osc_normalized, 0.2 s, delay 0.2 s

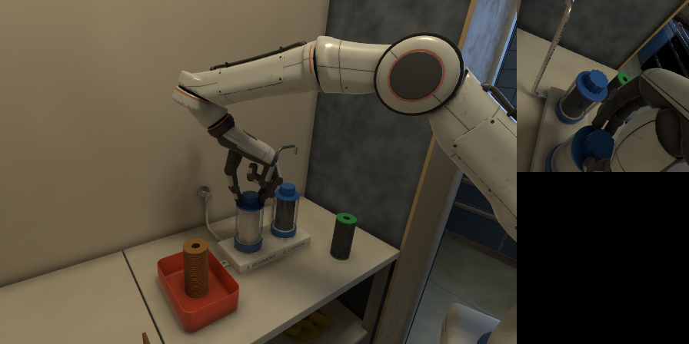R 661 -70 994, 0 0 -100, -66 -75 1, 42, tips 21 34 177, 34 97 178, 9 97 178, -15 61 79, -31 60 72. Base. Camera 271 488 1326, 51 -78 -37, -82 -57 6

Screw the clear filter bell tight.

[-0.001, -0.002, 0.000, 0.004, -0.002, 0.564, 0.16, -0.004, 0.010, 0.000, 0.000, 0.000, 0.000, 0.000, 0.000, 0.000, 0.001, -0.004, 0.033, 0.000, -0.006, 0.030, 0.000, 0.000, 0.000]
